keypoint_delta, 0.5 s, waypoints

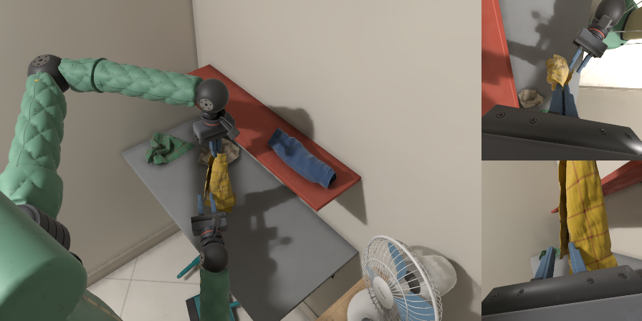R -116 975 760, -18 -14 97, 98 0 18, 27. L -74 792 793, 0 100 0, -88 0 -47, 2. Base. Camera 1164, 0 72 69, 100 0 0

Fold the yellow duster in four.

R500499503510501502491501499 L500500500504500502496500498 B500500500
